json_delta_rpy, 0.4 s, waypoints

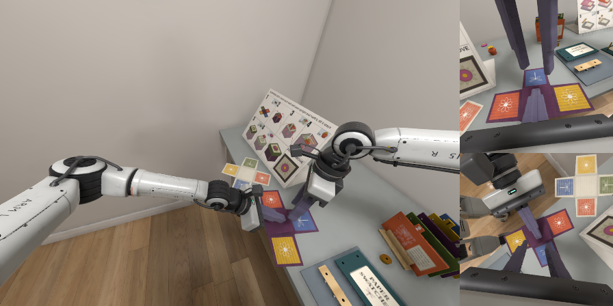R 417 -155 880, -4 16 -99, 92 -38 -10, 47. L 422 -127 806, 15 -77 -62, -98 -18 0, 0. Base. Camera 154 11 1314, 75 10 -65, 13 -99 0

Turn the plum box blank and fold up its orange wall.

{"right": {"position": {"x": -10.2, "y": 0.7, "z": 16.0}, "rotation": {"roll": -5.5, "pitch": 1.3, "yaw": -29.1}, "grip": 0.20}, "left": {"position": {"x": -0.8, "y": -0.2, "z": 0.6}, "rotation": {"roll": -0.2, "pitch": 0.2, "yaw": 0.3}}}
